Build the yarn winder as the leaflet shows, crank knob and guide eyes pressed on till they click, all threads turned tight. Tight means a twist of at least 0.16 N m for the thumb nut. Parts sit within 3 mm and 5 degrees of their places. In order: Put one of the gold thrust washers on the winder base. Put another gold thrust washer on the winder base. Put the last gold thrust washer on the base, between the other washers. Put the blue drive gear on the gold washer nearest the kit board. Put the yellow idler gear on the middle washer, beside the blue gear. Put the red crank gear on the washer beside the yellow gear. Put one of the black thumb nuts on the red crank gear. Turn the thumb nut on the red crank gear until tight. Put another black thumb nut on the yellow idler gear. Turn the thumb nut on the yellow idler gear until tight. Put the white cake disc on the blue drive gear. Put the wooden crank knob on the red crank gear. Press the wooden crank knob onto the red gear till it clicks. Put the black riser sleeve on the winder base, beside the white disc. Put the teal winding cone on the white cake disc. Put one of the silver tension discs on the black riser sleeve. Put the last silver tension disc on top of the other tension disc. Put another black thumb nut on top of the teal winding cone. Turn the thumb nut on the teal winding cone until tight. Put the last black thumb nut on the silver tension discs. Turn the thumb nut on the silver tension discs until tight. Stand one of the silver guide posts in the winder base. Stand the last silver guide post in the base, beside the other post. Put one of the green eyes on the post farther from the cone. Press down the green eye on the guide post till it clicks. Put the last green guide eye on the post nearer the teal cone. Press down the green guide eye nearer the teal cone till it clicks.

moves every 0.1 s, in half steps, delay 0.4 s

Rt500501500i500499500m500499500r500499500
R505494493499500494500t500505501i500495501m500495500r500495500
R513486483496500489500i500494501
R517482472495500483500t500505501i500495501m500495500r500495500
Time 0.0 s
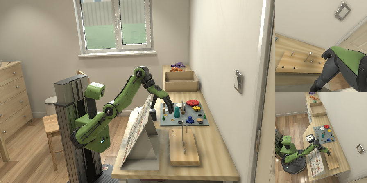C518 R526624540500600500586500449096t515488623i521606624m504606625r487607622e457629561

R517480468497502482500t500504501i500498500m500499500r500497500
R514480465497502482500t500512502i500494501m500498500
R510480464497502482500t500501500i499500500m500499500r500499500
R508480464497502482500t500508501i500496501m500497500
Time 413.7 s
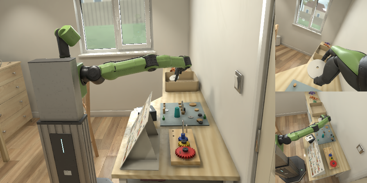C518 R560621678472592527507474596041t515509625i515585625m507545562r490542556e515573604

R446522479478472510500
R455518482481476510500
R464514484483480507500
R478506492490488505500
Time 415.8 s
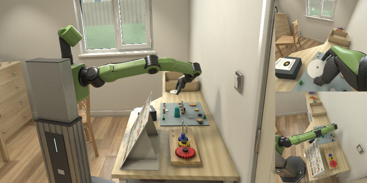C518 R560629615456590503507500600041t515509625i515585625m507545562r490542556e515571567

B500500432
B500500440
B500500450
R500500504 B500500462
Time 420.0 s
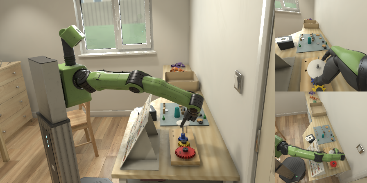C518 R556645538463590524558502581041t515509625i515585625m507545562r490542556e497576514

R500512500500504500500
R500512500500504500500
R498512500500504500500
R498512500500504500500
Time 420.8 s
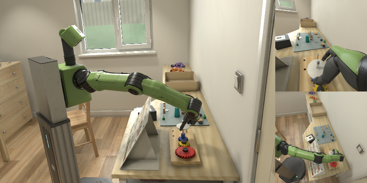C518 R556650538464590526563502578041t515509625i515585625m507545562r490542556e496578513

R500512500500504500500
R500512500500504500500
R498512500500506500500
R498510500
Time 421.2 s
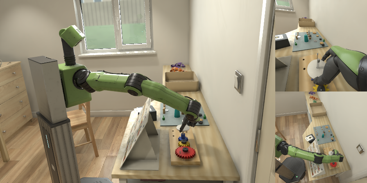C518 R556652538465590527565502576041t515509625i515585625m507545562r490542556e495579512

R500510500500504500500
R500512500500506500500
R500512500500506500500
R500512500500506500500
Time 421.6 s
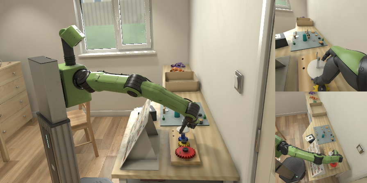C518 R556655538466590529568502573041t515509625i515585625m507545562r490542556e494580511

R500510500
R498512500500504500500
R498512500500506500500
R500510500
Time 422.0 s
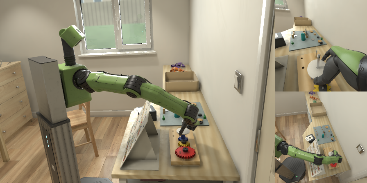C518 R556657538467590530571502571041t515509625i515585625m507545562r490542556e494581510

R500504500
hold
hold
Rt501508500i501493500
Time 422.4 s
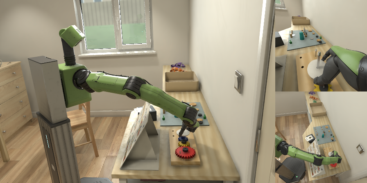C518 R556660538468589531573502568041t515509625i515585625m507545562r490542556e493582509

Rt501500500i500499500
Rt500498500i500501500
Rt500497500i500502500
Rt500497500i500504500
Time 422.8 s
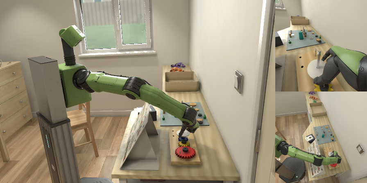C518 R556660538468590531574502568041t515509625i515585625m507545562r490542556e493582509

Rt500493500i500508500m500499503r500499502
Rt500495500i500506500m500499506r500499505
Rt500496500r500498507
Rm500500506r500498506
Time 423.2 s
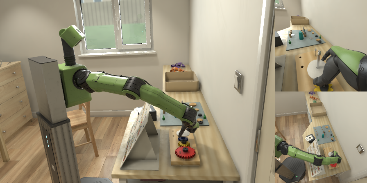C518 R556660538468590531574502568045t515506625i515587625m507545562r490542556e493582509

Rm500500506r500499505
R500490500500496500500
R500474502500490500500m499500503
R502456502500482500500
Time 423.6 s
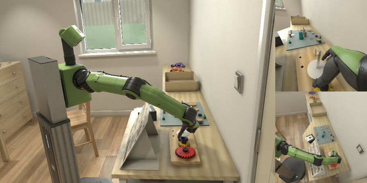C518 R556660538468590531574502568053t515501625i515594625m507544567r490541561e493582509

R500442502500476500500m500500501
R500434502500474500500
R500428502500474500500
R500430502500478500500
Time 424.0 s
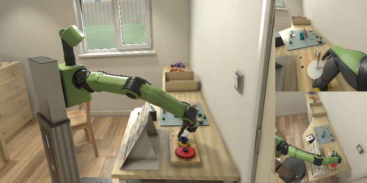C518 R556657538467590530570502571054t515500625i515594625m506544574r490540565e494580511

R500438502500482500500
R498456502500488500500
R498478502
hold
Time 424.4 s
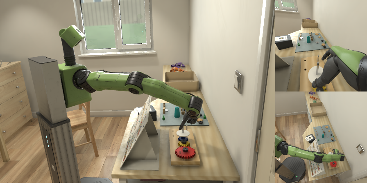C518 R556646538463590524558502581054t515500625i515594625m506544574r490540566e496576514

R498500500500500500500
hold
R498496500
R500486500500500500500e500486500
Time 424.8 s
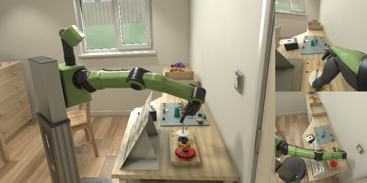C518 R556636538461590521550502586054t515500625i515594625m506544574r490540566e498573517

R500472502e500470500
R498456502e500458500
R498446502e500452502
R498442500e500450502
R498446500e500452502
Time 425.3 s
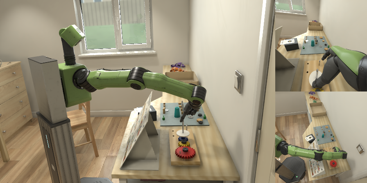C518 R556634538461590521550502586054t515500625i515594625m506544574r490540566e498573517

R498450500e500452500
R498452500e500454500
R498452502e500452500
R498452502e500452500
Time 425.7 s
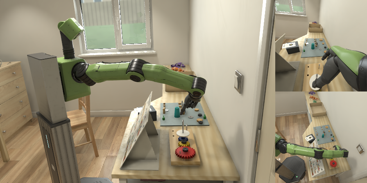C518 R556624538461589521550502587054t515500625i515594625m506544574r490540566e498563517

R498452500e500454500
R498456500e500454500
R498468500e500458498
R498482500
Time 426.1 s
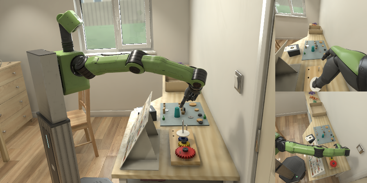C518 R556614538460589521550502587054t515500625i515594625m506544574r490540566e498553517

R500494500
hold
hold
hold
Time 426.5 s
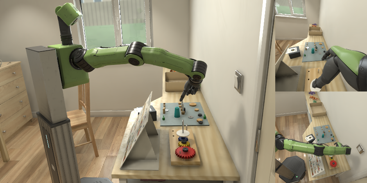C518 R556606538461590521550502586054t515500625i515594625m506544574r490540566e498544517

hold
Ri500501500m500500501
Rt500497500i502504501m499501514
Rt500492499i506508500m498517537
Rt500490499i507510499m499541547
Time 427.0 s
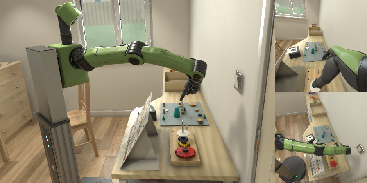C518 R556606538461590521550502586054t515500625i515594625m506544574r490540566e498543517

Rt500491499i506507499m501553534
Rm502545513
Rm501526502
hold
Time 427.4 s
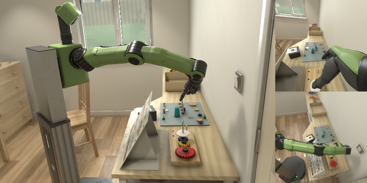C518 R556606538461590521550502586060t515497625i517599626m505545592r490540566e498543517

Rt500501500i501499500m500500499
R502510512506504496500t500509501i500491500m500489499
R505528530514510488500t500516501i500489500
R508544546521516483500t500515501m500488500
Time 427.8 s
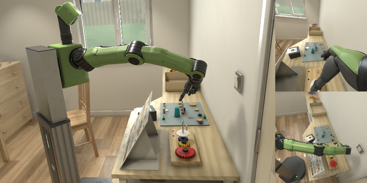C518 R556606538461590521550502586096t515488623i523604625m506602626r490540566e498543517

R508552558523520479500t500513500i500491499m500488500
R506552564525522477500t500513500i500488500m500488500
R504550568525522475500t500513500i500488500m500488500
R502548570525524475500t500512500i500488500m500488500
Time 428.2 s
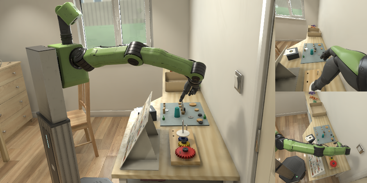C518 R557609542466590528554494584079t515500624i523593626m506595625r490540566e495545512

R500544572523524477500t500510500i500488500m500488500
R499538576521526477500t500499500i500499500m500499500
R497532582519528477500t501505499i500497499m500498499r500500499
R499520586515528477500t500503500i500497500m500497500r500500501
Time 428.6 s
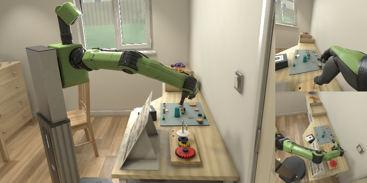C518 R559618554483588545562474574053t515514624i523581625m506582625r490540566e490552506

R499502588511530478500
R501482584505528480500t499500500i500501500m500500501r500500501
R501462576501526482500t500507499i500497500m500497500r500500499
R496450566497526484500t500501500i501500500m500499500r500501500
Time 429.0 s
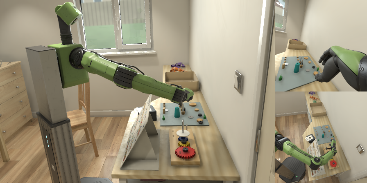C518 R560626570505581558568454558039t515520624i523574625m506574625r490540565e483568500

R490444558495526484500t501505499i500497500m500497499r500500499
R480446553496526486500t500497500i501500500m500501500r500500501
R470452547496524488500i500500501m500501500
R458466547496522490500t500497501i500501500
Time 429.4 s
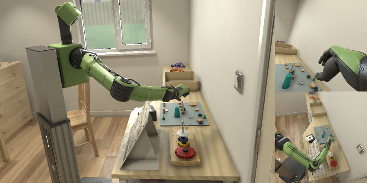C518 R560623587528576559570442542031t515525624i523571625m506571625r490540566e479581500

R444486550496520494500
R436510554498516500500
R438532554498512508500
R444550556494510512500
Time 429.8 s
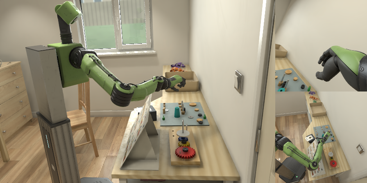C518 R557612597545574550571436531029t515526624i524569626m506569625r490540566e478589504

R448556558493508518500
R456560566489504522500
R464566573487502526500
R479572581483498531500
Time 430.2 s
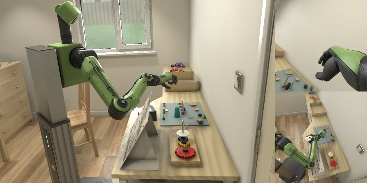C518 R546613608550575542574437524030t515524624i524570625m506570625r490540567e470612517

R493574586481496533500
R507578584481494533500
R517582577479492533500
R520584563479492529500
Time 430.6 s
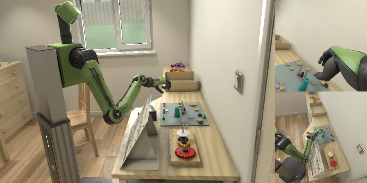C518 R536625620540585535583451525030t515524625i524570625m506570625r490540567e459631544

R522580553481492527500
R517576535483494521500
R513568524487496516500
R504556510490498512500
